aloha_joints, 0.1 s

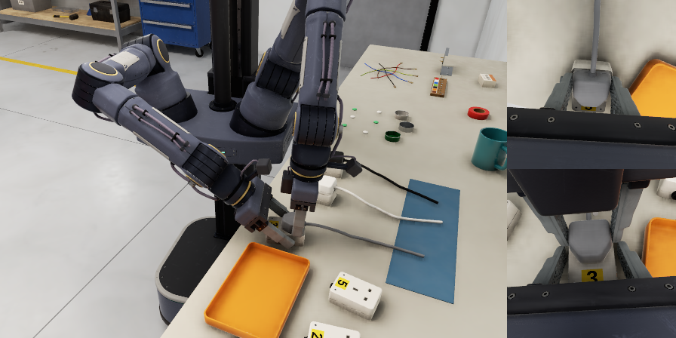R joints -14 87 47 64 -33 33 -54, 460 319 20, -12 75 -65, 99 16 1, 68. L joints 8 30 -13 99 -12 47 87, 457 338 45, 1 -7 -100, 99 15 0, 49. Torso joints 512. Camera 1128 431 613, -81 -23 -55, -28 96 1
[0.132, 0.517, -0.227, 1.722, -0.205, 0.821, 1.527, 0.45, -0.238, 1.517, 0.824, 1.112, -0.570, 0.580, -0.940, 0.62, 0.512]

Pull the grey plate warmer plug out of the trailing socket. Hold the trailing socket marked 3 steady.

[0.129, 0.515, -0.229, 1.727, -0.207, 0.816, 1.531, 0.10, -0.238, 1.517, 0.824, 1.112, -0.570, 0.579, -0.939, 0.25, 0.512]
